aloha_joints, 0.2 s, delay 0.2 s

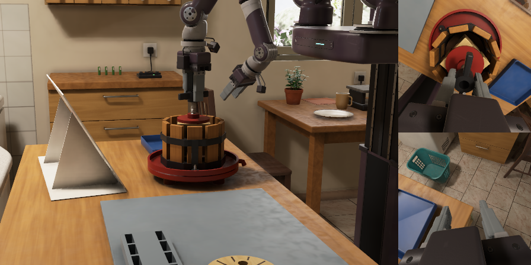R joints 55 36 65 103 0 -66 0, 243 -455 165, 38 -57 -73, -82 -57 1, 54. L joints -29 53 12 80 0 35 54, 470 -41 232, 0 0 -100, 42 -91 0, 34. Torso joints 961. Base. Camera 782 1371 465, -22 -95 -23, -97 23 1
[-0.512, 0.922, 0.206, 1.402, -0.004, 0.614, 0.945, 0.36, 0.966, 0.620, 1.133, 1.790, 0.007, -1.159, -0.007, 0.57, 0.961, 0.000, 0.000, 0.000]

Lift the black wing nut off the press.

[-0.512, 0.917, 0.214, 1.391, 0.001, 0.624, 1.724, 0.25, 0.966, 0.621, 1.133, 1.789, 0.007, -1.158, -0.007, 0.57, 0.961, 0.000, 0.000, 0.000]
